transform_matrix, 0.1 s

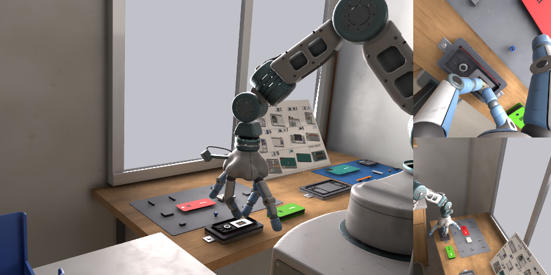R 411 -8 804, 0 0 -100, 0 -100 0, 6, tips 0 -12 157, 112 0 148, 0 12 158, -111 0 148. Camera -175 596 1162, 76 -62 -21, -62 -78 5
matrix: 1.000 0.004 0.003 0.411 0.004 -1.000 -0.002 -0.008 0.003 0.002 -1.000 0.804; gripper: 0.006; thumb: 0.000 -0.012 0.157; index: 0.112 0.000 0.148; middle: 0.000 0.012 0.158; ring: -0.111 0.000 0.148

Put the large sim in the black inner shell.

matrix: 1.000 -0.002 0.006 0.408 -0.002 -1.000 -0.001 -0.008 0.006 0.001 -1.000 0.804; gripper: 0.000; thumb: 0.000 -0.010 0.156; middle: 0.000 0.008 0.155
